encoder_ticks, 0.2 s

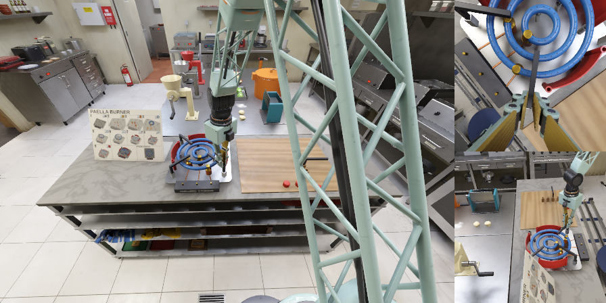R joints -19 32 117 0 30 -27, 663 218 121, 1 1 -100, 71 -70 0, 11. Torso joints 169. Camera 64 208 726, 74 -2 -67, -3 -100 0
1833,2417,3378,2051,2388,1745,11,169

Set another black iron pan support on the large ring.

1833,2419,3380,2052,2384,1744,0,169
